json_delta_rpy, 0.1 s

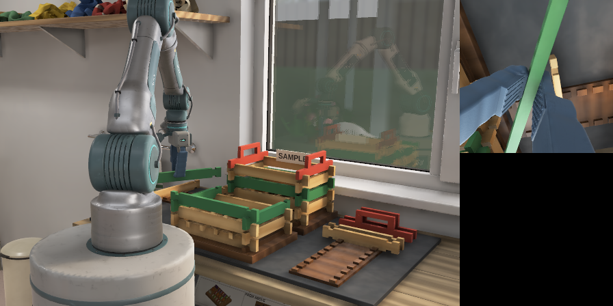R 378 436 153, 1 2 -100, 17 99 2, 11. Base. Camera -356 -987 526, 54 82 -18, 84 -55 1

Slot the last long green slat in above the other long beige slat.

{"arm": {"position": {"x": -6.7, "y": -17.2, "z": 5.3}, "rotation": {"roll": 0.2, "pitch": 0.3, "yaw": -3.9}, "grip": 0.00}}
